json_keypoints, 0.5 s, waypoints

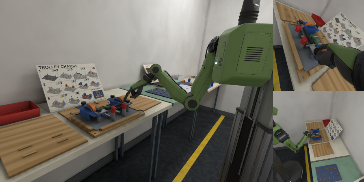R 512 -136 89, 0 -1 -100, 100 10 -1, 0, tips 33 78 94, 33 116 118, 5 40 64, -10 37 59. Base. Camera 400 730 383, 13 -96 -26, -99 -15 6
{"arm": {"points": [513.0, -134.6, 209.3, 502.5, -137.2, 89.4, 522.4, -135.3, 89.2], "thumb": [33.0, 78.2, 94.1], "index": [33.3, 116.3, 118.2], "middle": [5.5, 40.4, 63.9], "ring": [-10.2, 37.3, 58.9]}, "base": [0.0, 0.0, 0.000]}

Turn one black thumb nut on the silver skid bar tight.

{"arm": {"points": [484.7, -122.8, 209.2, 474.3, -123.7, 89.2, 494.1, -121.2, 89.2], "thumb": [33.1, 78.6, 94.5], "index": [26.9, 111.8, 120.3], "middle": [5.5, 40.2, 64.0], "ring": [-10.1, 37.3, 58.8]}, "base": [0.0, 0.0, -0.002]}
